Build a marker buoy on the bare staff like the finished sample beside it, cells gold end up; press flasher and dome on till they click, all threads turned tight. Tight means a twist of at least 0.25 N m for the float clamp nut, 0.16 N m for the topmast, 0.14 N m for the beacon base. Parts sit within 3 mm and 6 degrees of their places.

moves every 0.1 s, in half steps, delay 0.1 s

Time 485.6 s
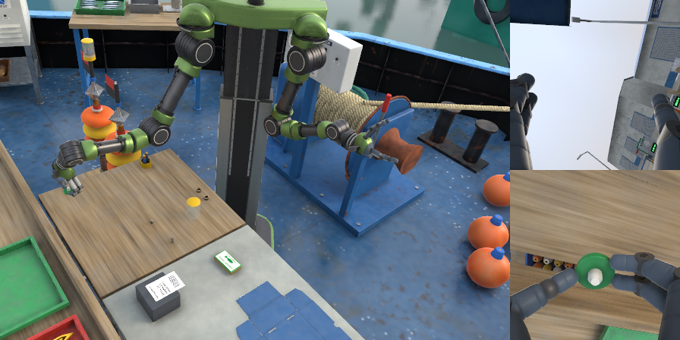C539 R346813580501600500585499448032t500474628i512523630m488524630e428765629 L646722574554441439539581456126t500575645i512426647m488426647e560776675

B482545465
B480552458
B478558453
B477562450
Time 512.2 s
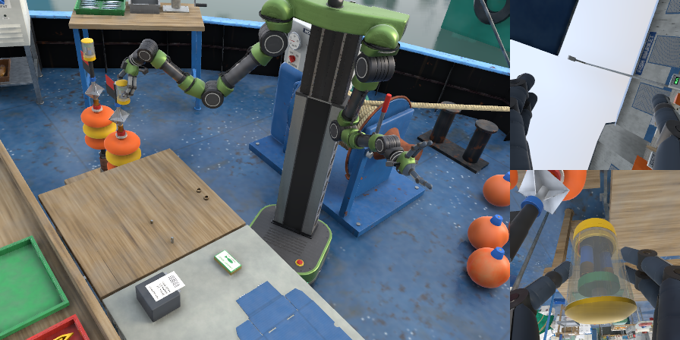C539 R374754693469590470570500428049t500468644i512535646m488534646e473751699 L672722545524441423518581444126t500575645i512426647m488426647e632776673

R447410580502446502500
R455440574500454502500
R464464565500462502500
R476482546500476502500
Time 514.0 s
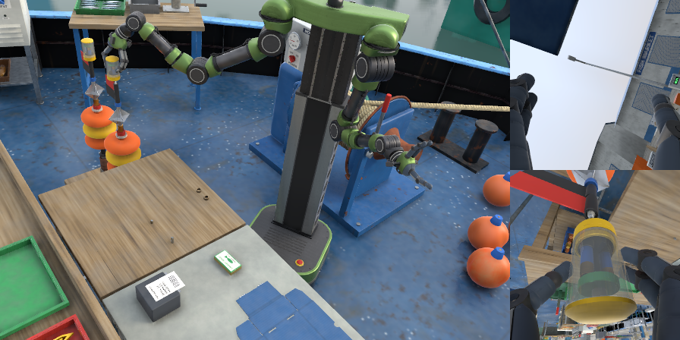C539 R363741709481590461590501457049t500468644i512535646m488534646e462736711 L672722545524441423518581444126t500575645i512426647m488426647e632776672

R505506512
R505508512498498498500
R503508512
R503508510498500498500
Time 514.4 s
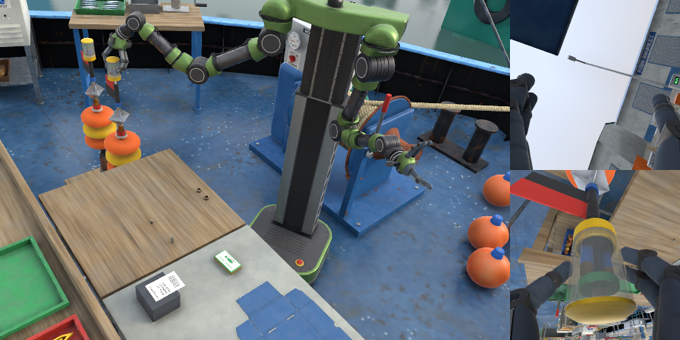C539 R363742711482590461591500458049t500468644i512535646m488534646e462736712 L672722545524441423518581444126t500575645i512426647m488426647e632776672

R503510508500500498500
R503510506
R504512504
R504512502
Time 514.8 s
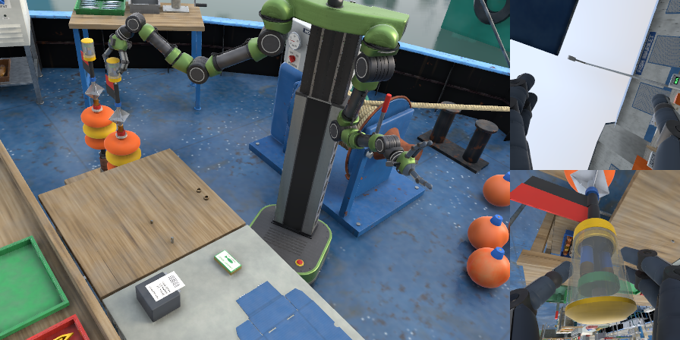C539 R363744712483590461591499458049t500468644i512535646m488534646e462736713 L672722545524441423518581444126t500575645i512426647m488426647e632776672

R504512500
R504512500
R504512500
hold
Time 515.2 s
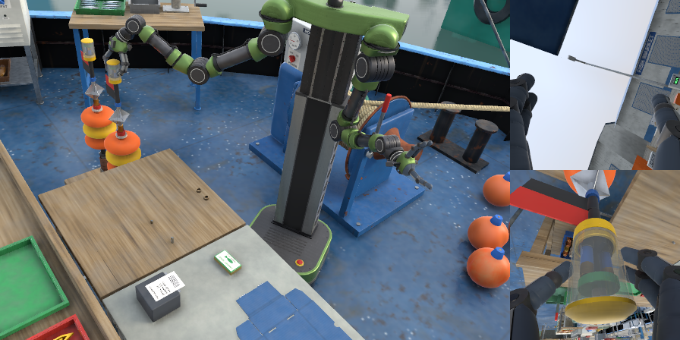C539 R363746712483591461591499458049t500468644i512535646m488534646e463737712 L672722545524441423518581444126t500575645i512426647m488426647e632776672

R504504502
R504502502
hold
hold
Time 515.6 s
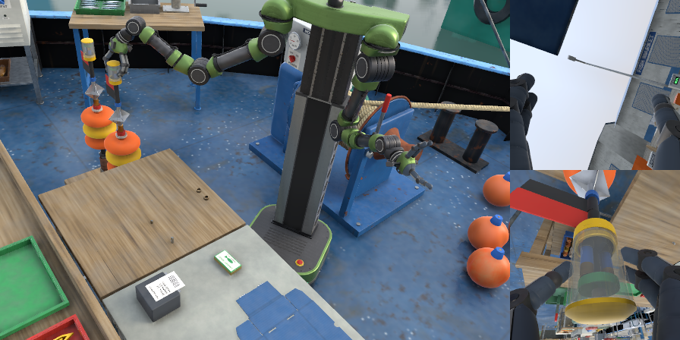C539 R363747712483590461591499458049t500468644i512535646m488534646e463737712 L673722545524442423518581444126t500575645i512426647m488426647e632776672

R506502501500542500500
R508502499498584500500t500524493i500477495m500478495
R508502497498620500500t500522495i500479496m500480496
R508502495498636500500t500520495i500481496m500482496
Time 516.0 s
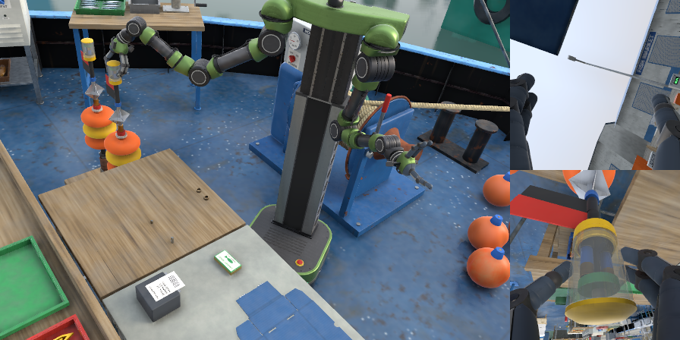C539 R363747712478590464583498445049t500468644i512535646m488534646e464739710 L673722545524441423518581444126t500575645i512426647m488426647e632776673

R506502497498644500500t500519496i500482497m500483497
R506502497498646500500t500518496i500483497m500484497
R504502496498646500500t500517496i500484497m500485497
R504502496500640500500t500513498i500488498m500488498
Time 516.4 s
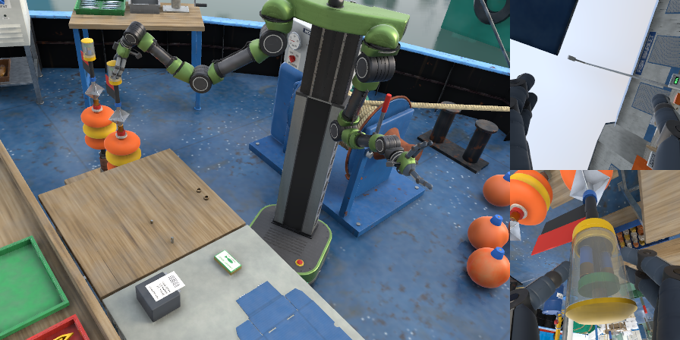C539 R364747712460590486526496404050t500468644i512535646m488534646e464741701 L673722545524442423518581444126t500575645i512426647m488426647e632776673

R504502496500604500500t500504500i500496500m500496500
Rt500499500i500501500m500501500
R504502500500528500500t500498500i500502500m500502500
Rt500497500i500503500m500503500
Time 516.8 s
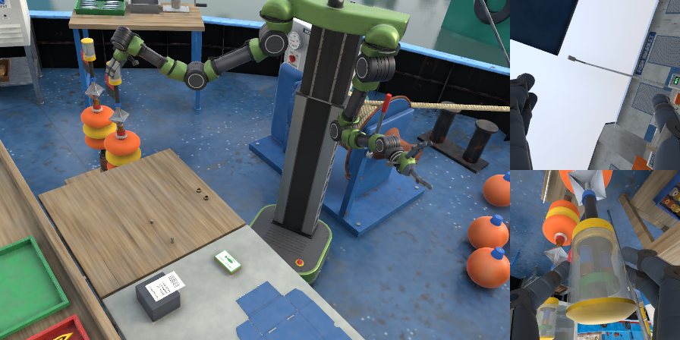C539 R364748712458590512465496406053t500466645i512536647m488535647e459733693 L672722545524442423518581444126t500575645i512426647m488426647e632776673

Rt500496500i500504500m500504500
R504498502500502500500t500491500i500507500m500506500
R504496500t500493501i500504500
hold
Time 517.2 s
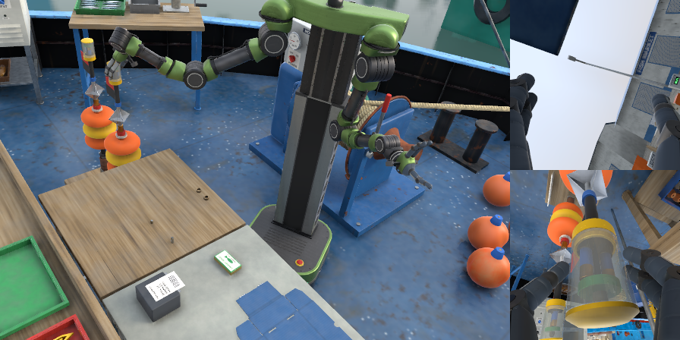C539 R364748712459590513463496407064t500460645i512541647m488540647e459733693 L672722545524441423518581444126t500575645i512426647m488426647e632776673

hold
R504498502500496500500
R504502502502478502500
R504506504503458506500
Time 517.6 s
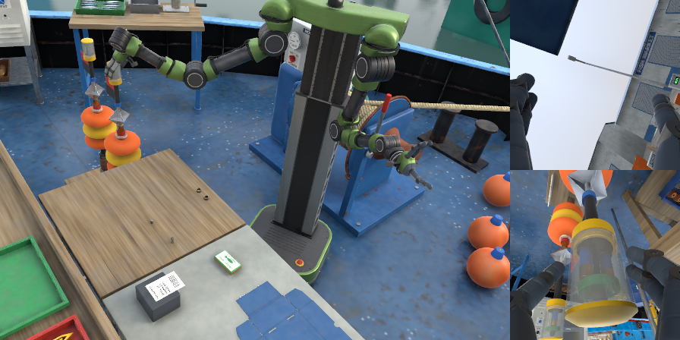C539 R364748712459590513463496407068t500457645i512542647m488542647e459733693 L673722545524441423518581444126t500575645i512426647m488426647e632776673

R504510504503442508500
R506510505503432510500
R506510505503430510500
R505510507503428512500
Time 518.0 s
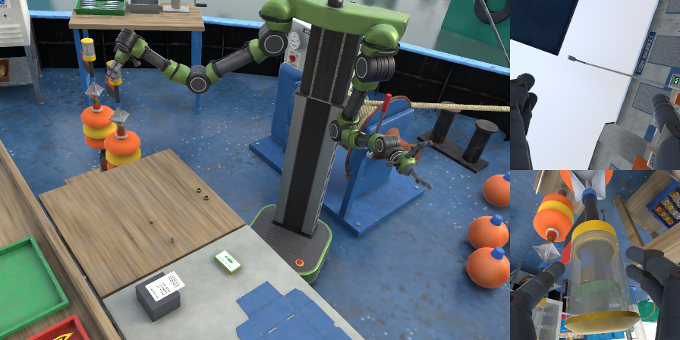C539 R364750712454589503487497401068t500457645i512542647m488542647e463740696 L672722545524442423518581444126t500575645i512426647m488426647e632776673

R504510504501428512500
R503510506501428512500
R502510504499428512500
R503510506499428512500
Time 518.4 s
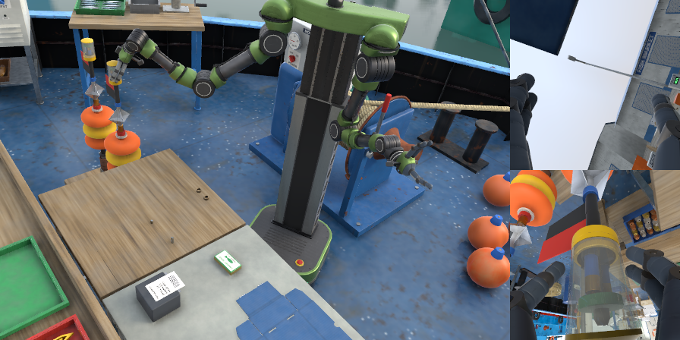C539 R364752712452586485526498403068t500457645i512542647m488542647e469747701 L673722545524441423518581444126t500575645i512426647m488426647e632776673

R501510506497428512500
R501510506497428510500
R501510506495428510500
R501510506495428510500
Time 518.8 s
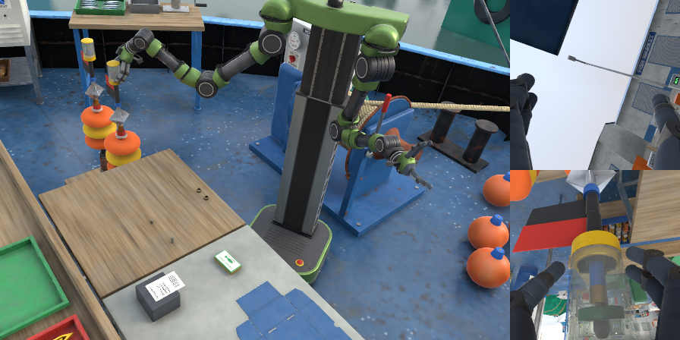C539 R364754713457584467560499420068t500457645i512542647m488542647e472750707 L673722545524441423518581444126t500575645i512426647m488426647e632776673

R499510506493428509500
R499510506493428509500
R499510506491428507500
R499508506491432507500t500504500i500496500m500496500
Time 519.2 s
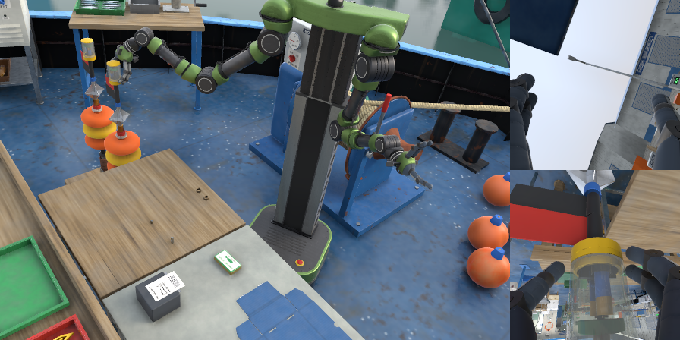C539 R364756713472581448588500453068t500457645i512542647m488542647e471746715 L672722545524441423518581444126t500575645i512426647m488426647e632776672

R502504504493448505500t500512500i500488500m500488500
Rt500512500i500488500m500488500
Rt500502500i500499500m500499500
Rt500504499i500498499m500497499
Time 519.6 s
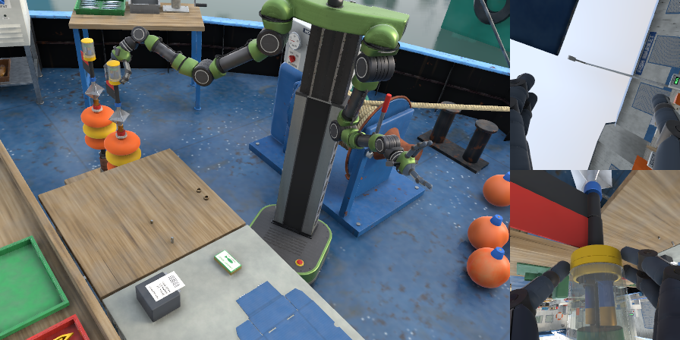C539 R364757713485578440597501477053t500465646i512535647m488535647e468741719 L672722545524441423518581444126t500575645i512426647m488426647e632776672

Rt500511497i500493498m500492498
Rt500515496i500488498m500488498
hold
Rt500516497i500486498m500486498
hold
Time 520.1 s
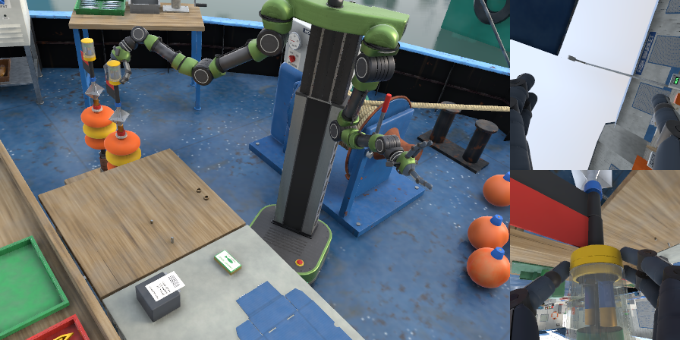C539 R364757713485578439598501478051t500466645i512534646m488534646e467741719 L672722545524441423518581444126t500575645i512426647m488426647e632776672

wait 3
R504498502
hold
hold
R508498501500544500500
R510498497498590500500
R513498493498628500500
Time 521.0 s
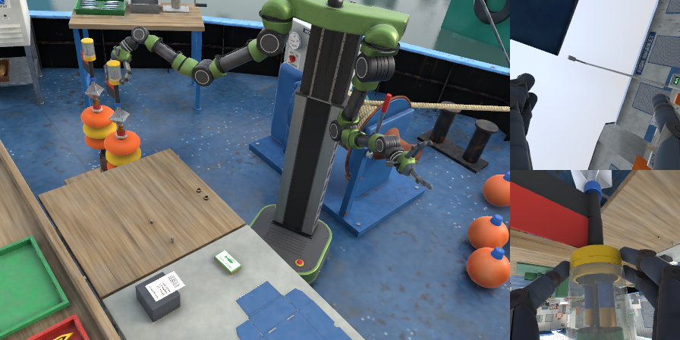C539 R364757713477579443593501463051t500466645i512534646m488534646e471745717 L672722545524441423518581444126t500575645i512426647m488426647e632776672

R513498491498644502500
R509498489498650502500
R507498491498652502500
R505496490500654502500
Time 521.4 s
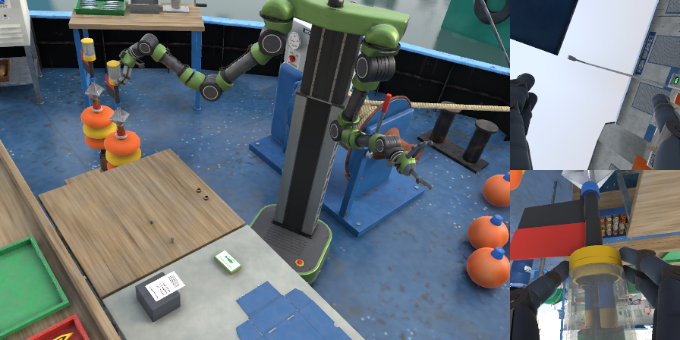C539 R364757712444579473542499409050t500466645i512534646m488534646e478755704 L673722545524442423518581444126t500575645i512426647m488426647e632776673

R503496490500654502500
R501498488500654502500
R501496488500648500500t500512497i500490498m500490498
R503496492502610500500t500504500i500497500m500496500
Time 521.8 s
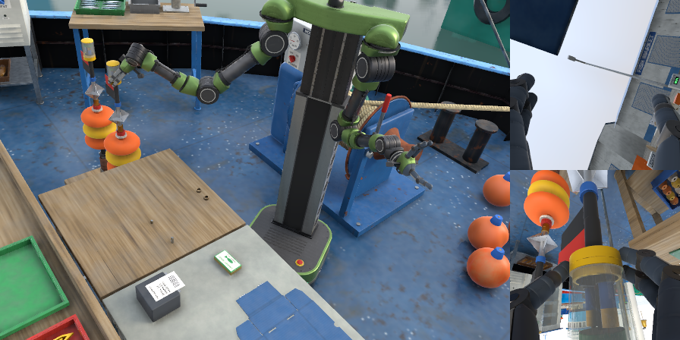C539 R364758712440578514474497404050t500467645i512534646m488534647e473751694 L673722545524442423518581444126t500575645i512426647m488426647e632776673

R504496496502568500500t500499500i500501500m500501500
R506496501502530500500t500498500i500502500m500502500
Rt500497500i500503500m500503500
Rt500497500i500504500m500504500
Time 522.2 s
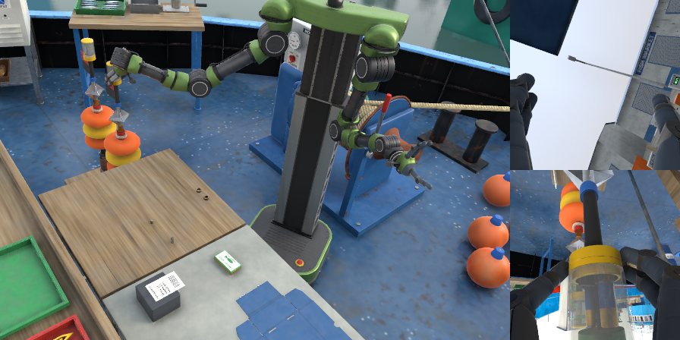C539 R364757711449578537439498420055t500464645i512536646m488536647e464739688 L672722545524441423518581444126t500575645i512426647m488426647e632776673

Ri500503500m500503500
Rt500498500
R502498500500494500500t500498500
R502498504500456500500
R503498508500412500500
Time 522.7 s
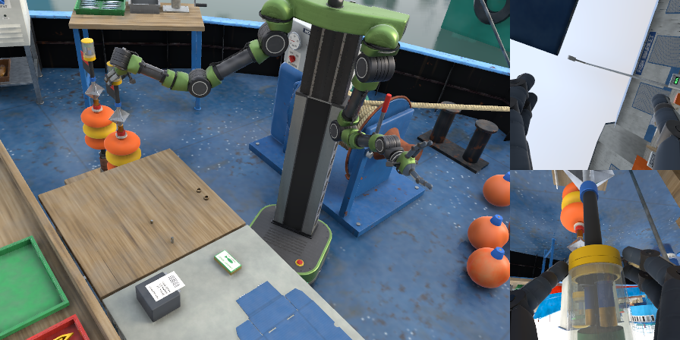C539 R364757711449578536441498420061t500461645i512538646m488539647e464740688 L672722545524442423518581444126t500575645i512426647m488426647e632776673

R507498513502376500500
R509494515504358502500
R507494517506352505500
R505494514506350505500
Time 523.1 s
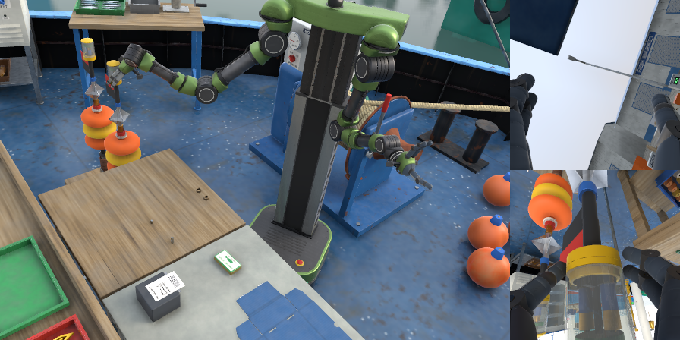C539 R364758712439579506488498401061t500460645i512539646m488539647e473751695 L672722545524441423518581444126t500575645i512426647m488426647e632776673

R501494514503348506500
R497492514501348506500t500504500i500496500m500496500
R495492514501348506500t500505500i500495500m500495500
R495490514499356506500i500495500m500495500
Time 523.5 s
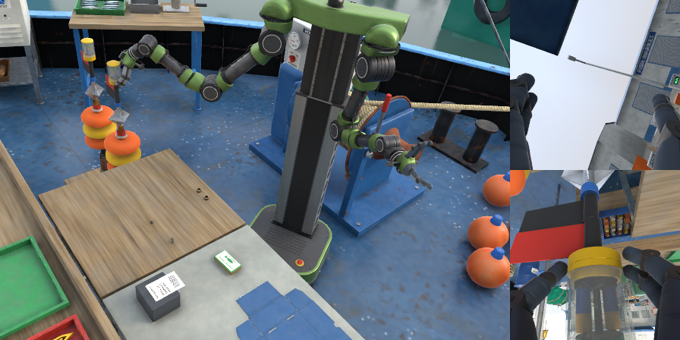C539 R364758712453579461563499422060t500461645i512538646m488539647e477754708 L673722545524441423518581444126t500575645i512426647m488426647e632776673

R497490512499394506500t500501500i500499500m500499500
R499490508497444506500t500506499i500495499m500495499
R506492501498516504500t500513497i500490498m500491498
R510494495498576500500t500517497i500486498m500487498
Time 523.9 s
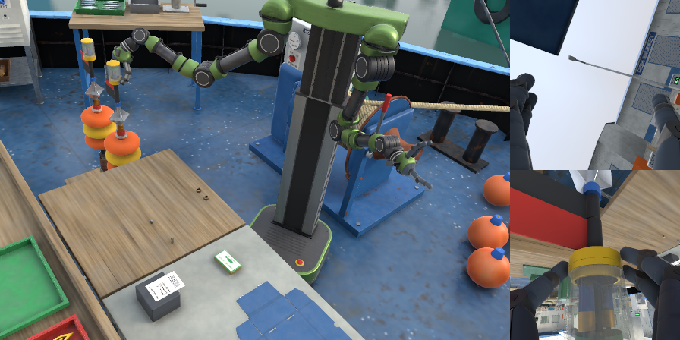C539 R363758713483578440596501474053t500465645i512535646m488534647e469743718 L672722545524441423518581444126t500575645i512426647m488426647e632776672

R513494491498620500500t500515497m500488498
R513494491498640500500t500516497i500485498m500486498
R511494491498648502500t500515497
R507494491498652502500i500486498m500487498
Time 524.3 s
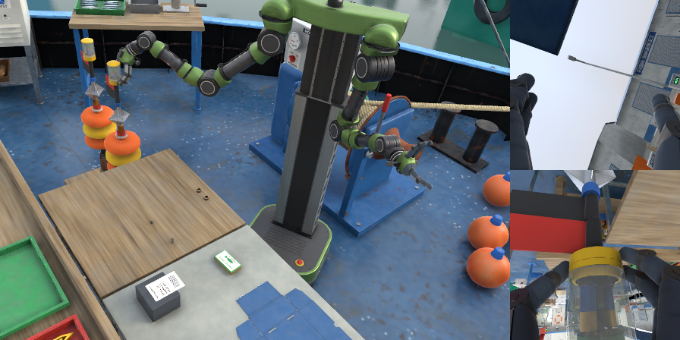C539 R364758712459579454573499432050t500467645i512534646m488534647e476753711 L673722545524442423518581444126t500575645i512426647m488426647e632776672

R505494490500654502500t500514497i500487498m500488498
R503494488500654502500i500488498m500489498
R501494488500656502500t500512498i500489498
R499494488500648502500t500509499i500492499m500492499
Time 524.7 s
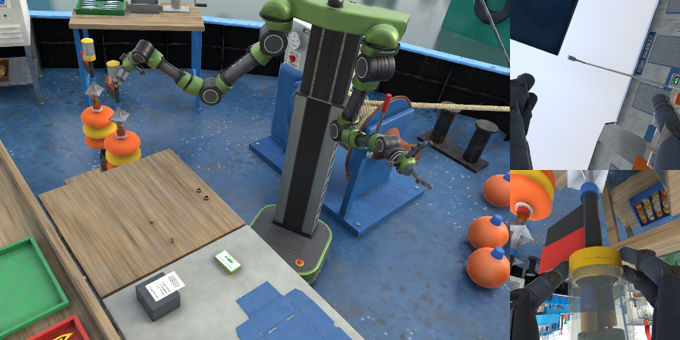C539 R364758712438579496504498400050t500466645i512534647m488534647e476754697 L673722545524442423518581444126t500575645i512426647m488426647e632776673

R503492492502610500500t500503500i500497500m500497500
R504492496502566500500t500499500i500501500m500501500
Rt500498500i500502500m500502500
Rt500497500i500503500m500503500
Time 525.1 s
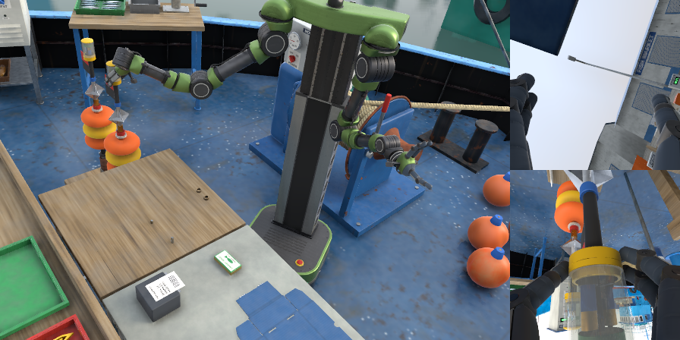C539 R364758711448578535443498418052t500465645i512535647m488534647e465741688 L672722545524442423518581444126t500575645i512426647m488426647e632776673

Rt500497500i500504500m500504500
Rt500497500i500503500
hold
R502500500500494498500
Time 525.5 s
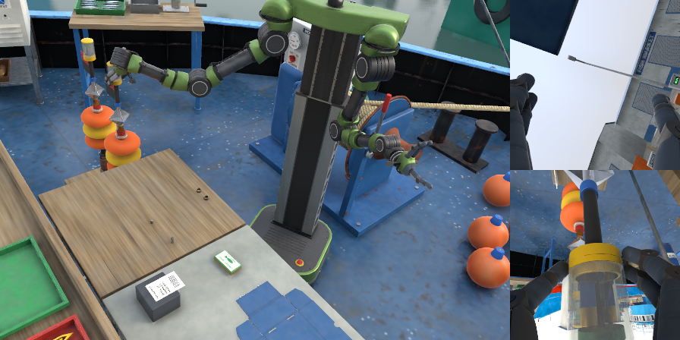C539 R364757711449578537439498421060t500461645i512539647m488538647e463739688 L673722545524441423518581444126t500575645i512426647m488426647e632776673

R504500504500456500500
R505500508500412500500
R507498513502376500500
R509494515504358502500
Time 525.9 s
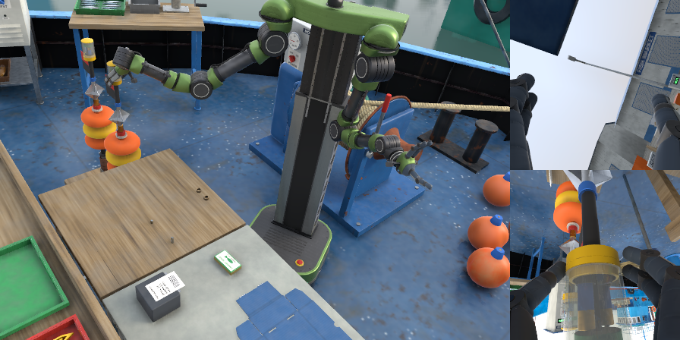C539 R364758711443579523461498408061t500461645i512539647m488539647e470748692 L672722545524442423518581444126t500575645i512426647m488426647e632776673

R507492517506352505500
R505494514504350504500
R499494514503348506500
R497494514501348506500t500504501i500496500m500496500
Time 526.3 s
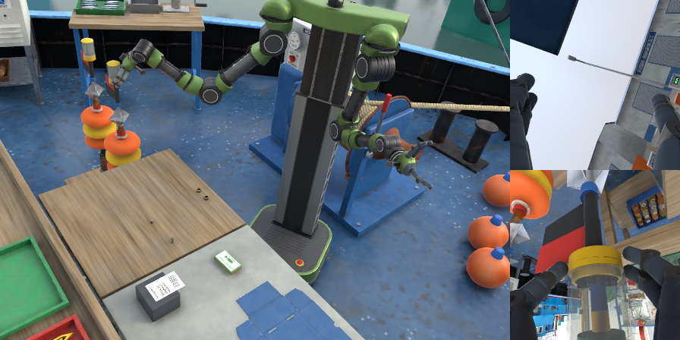C539 R364758712441579482527499404061t500461645i512539647m488539647e477755701 L673722545524441423518581444126t500575645i512426647m488426647e632776673

R495492514501348506500t500505501i500495500m500495500
R495490514501356506500t500505500m500495499
R497488512499394508500t500502499m500498499
R499490508497436506500t500508498i500494499m500494499
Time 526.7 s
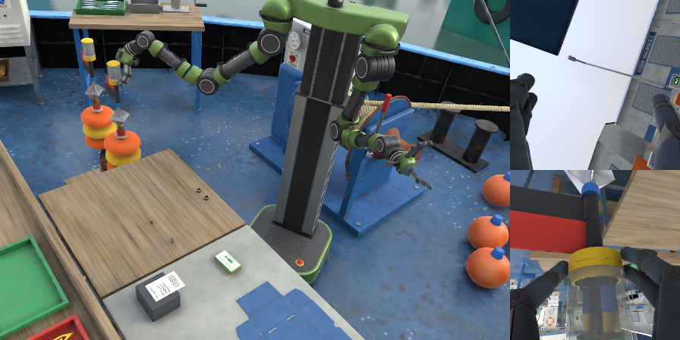C539 R364758712476579444592500460054t500465646i512536647m488535647e470744717 L672722545524441423518581444126t500575645i512426647m488426647e632776673

Rt500514497i500489498m500489498
Rt500517496i500486497m500486497
hold
Rt500516496i500486497m500486497
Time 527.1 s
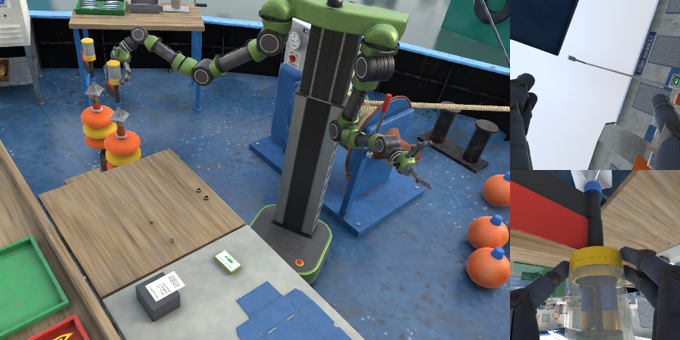C539 R363758713485578440597501478051t500466645i512535647m488534647e468741719 L672722545524441423518581444126t500575645i512426647m488426647e632776672

hold
hold
R508494501500544500500
R510494497500588500500
R515494493498626500500
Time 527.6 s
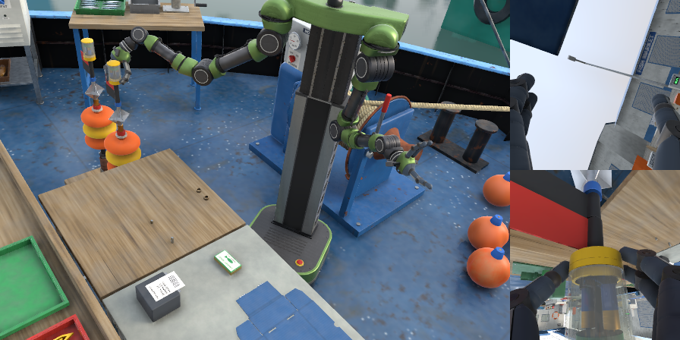C539 R363758713484578440597501475051t500466645i512534646m488534646e468742719 L672722545524441423518581444126t500575645i512426647m488426647e632776672

R515494491498644502500t500515497i500487498m500487498
R511494489498650502500
R507494491498652502500
R505494490498654502500
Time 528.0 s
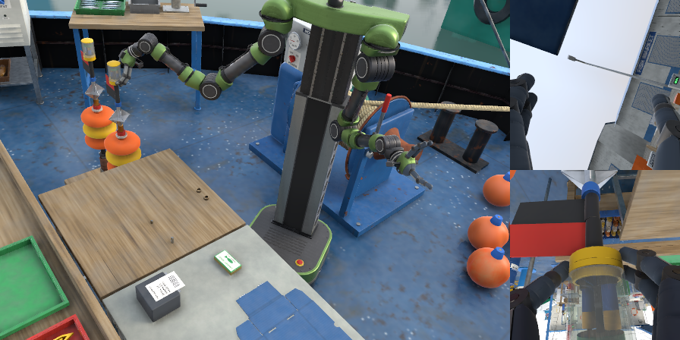C539 R364758712447579468551499414051t500466645i512534647m488534647e478755704 L673722545524442423518581444126t500575645i512426647m488426647e632776672

R503494490498654502500t500514497i500488498
R501494488500654502500m500488498
R501494488500646500500t500510498i500491498m500491498
R503492490502610500500t500503500i500497500m500497500
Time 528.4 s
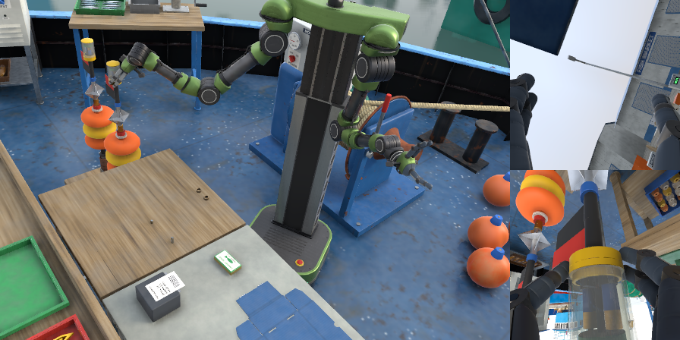C539 R364758712438578509483498401051t500467645i512534647m488534647e473751694 L673722545524442423518581444126t500575645i512426647m488426647e632776673

Rt500499500i500501500m500501500
R506494501500530500500t500498500i500502500m500502500
R508494503t500497500i500503500m500503500
Rt500497500i500504500m500504500
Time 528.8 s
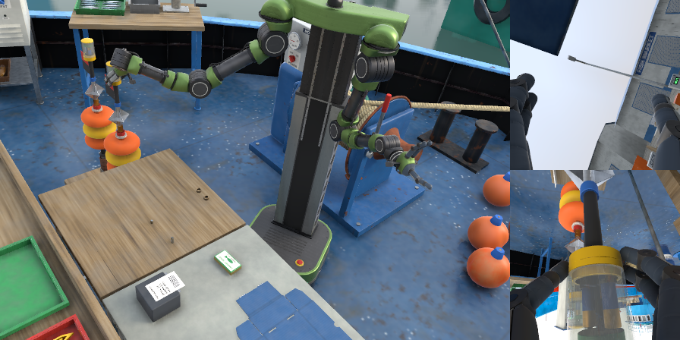C539 R364758711449578537440499420054t500464645i512536647m488536647e464739688 L672722545524441423518581444126t500575645i512426647m488426647e632776673

Ri500503500
Rt500498500
R502500500500492498500
R502500504500456500500
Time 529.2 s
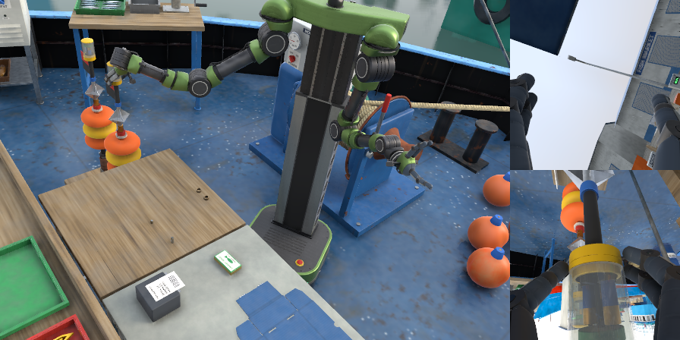C539 R364757711450578537439498421061t500461645i512539647m488539647e464739688 L673722545524441423518581444126t500575645i512426647m488426647e632776673

R503500508500412500500
R507498513502376500500
R507494515504358502500
R507492515506352505500
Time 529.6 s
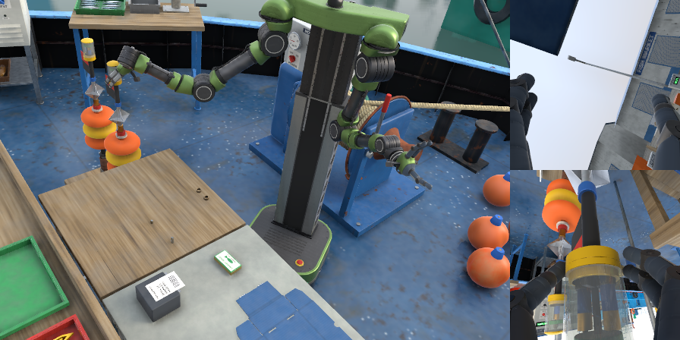C539 R364758711441579517469498405061t500461645i512539647m488539647e470748692 L672722545524442423518581444126t500575645i512426647m488426647e632776673

R505494514504350504500
R501494514503348506500
R497494514501348506500t500504501i500496500m500496500
R495492514501348506500t500505501i500495500m500495500
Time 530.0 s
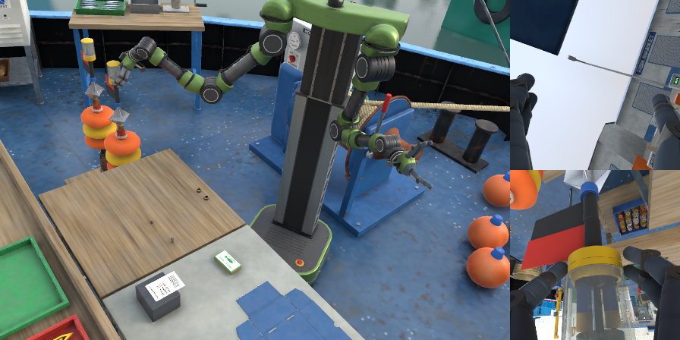C539 R364758712446579471546499411061t500461645i512539647m488539647e477755704 L673722545524441423518581444126t500575645i512426647m488426647e632776673

R495490514499356506500i500495500
R497488512499394508500t500501500i500499500m500499500
R499490508497444506500t500507498i500495499m500495499
R506492501498516504500t500513497i500490498m500490498
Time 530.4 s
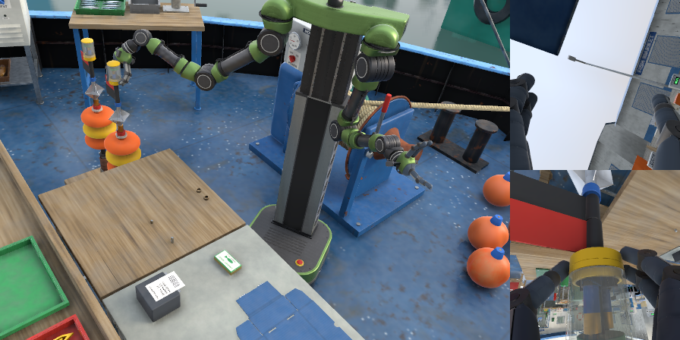C539 R363758713481579441596501471054t500465646i512536647m488536647e469743719 L672722545524441423518581444126t500575645i512426647m488426647e632776672

R510496495498576500500t500516495i500487497m500487497
R513496491498620500500
R513494491498640500500t500516497i500486498m500486498
R511494491498648502500t500515497m500487498
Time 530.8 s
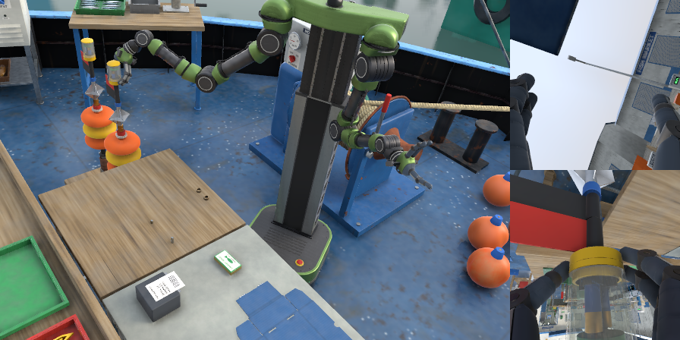C539 R364758712463579451580500439050t500467644i512535646m488534646e476753711 L673722545524442423518581444126t500575645i512426647m488426647e632776672

R507494491498652502500
R505494490500654502500i500487498
R503494490500654502500t500514497i500488498m500489498
R501494488500654500500i500489498
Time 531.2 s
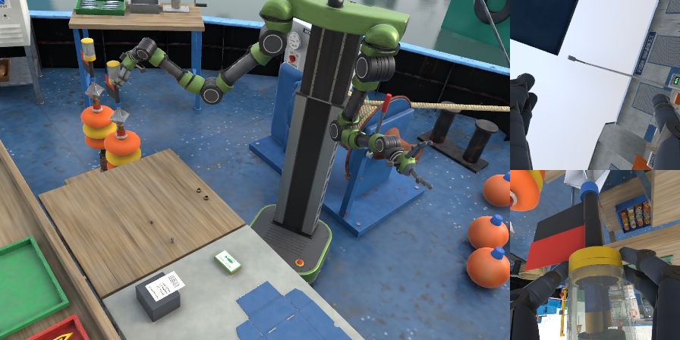C539 R364758712440579484523498403050t500467645i512534646m488534647e477755700 L673722545524442423518581444126t500575645i512426647m488426647e632776673

R501494488500648500500t500510499i500492499m500492499
R503492492502610500500t500503500i500497500m500497500
R504492496502566500500t500499500i500501500m500501500
R506494499502530500500t500498500i500502500m500502500
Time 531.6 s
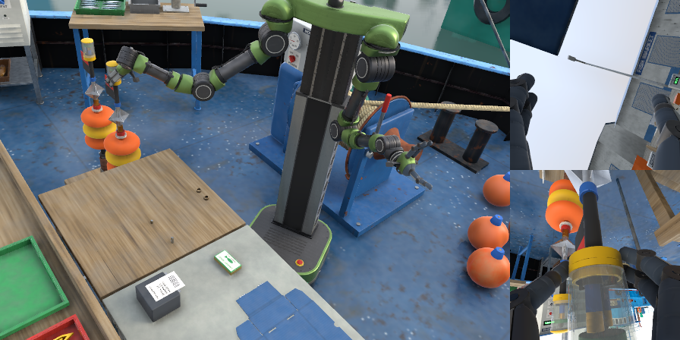C539 R364758711445578530450498413051t500466645i512535647m488534647e466743689 L672722545524442423518581444126t500575645i512426647m488426647e632776673

R506494501t500497500i500503500m500503500
Rt500497500i500504500m500504500
Ri500503500
hold
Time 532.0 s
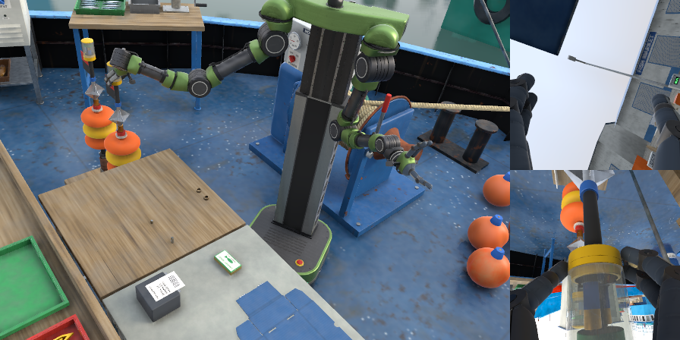C539 R364758711450578537439499421057t500463645i512537647m488537647e464739688 L673722545524441423518581444126t500575645i512426647m488426647e632776673

R502498500500492500500t500498500
R502500504500456500500
R505498510500412500500
R507498515502376500500
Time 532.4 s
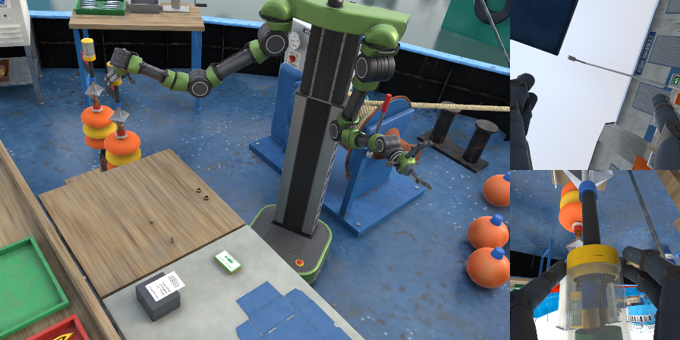C539 R364758711448578535443499418061t500461645i512539647m488539647e464740688 L672722545524442423518581444126t500575645i512426647m488426647e632776673

R509494515504358502500
R507494515504352504500
R505494514504350504500
R501494514504350504500
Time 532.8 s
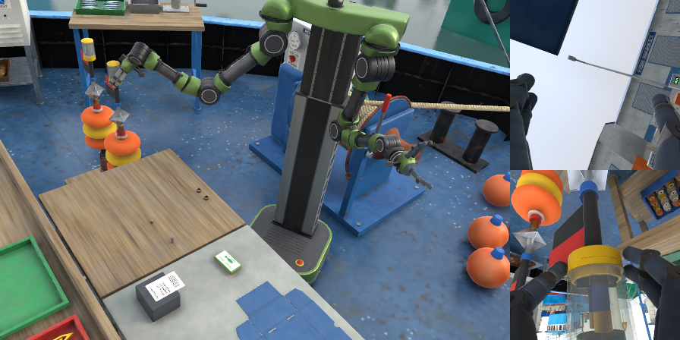C539 R364758712439579494508498400061t500460645i512539647m488539647e476754698 L673722545524441423518581444126t500575645i512426647m488426647e632776673

R497492514503348506500t500504501i500496500m500496500
R495492514501348506500t500505501i500495500m500495500
R495490514499356506500i500495500
R497490512499392506500t500502500i500499500m500498500
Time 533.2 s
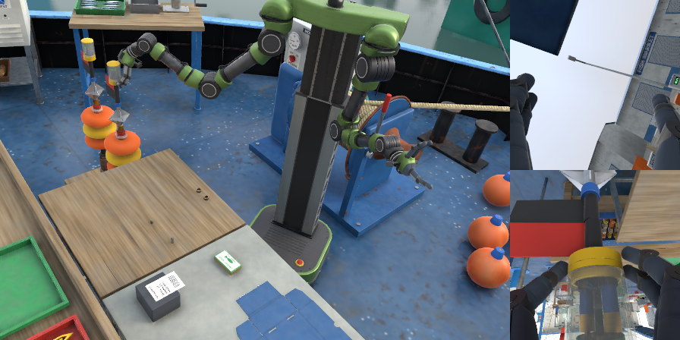C539 R364759712466579449583499444055t500464646i512536647m488536647e472748715 L672722545524441423518581444126t500575645i512426647m488426647e632776673

R499490508t500507498i500494499m500495499
Rt500513497i500489498m500490498
R504492500498490502500t500517496i500486497m500487497
Rt500515496m500487497
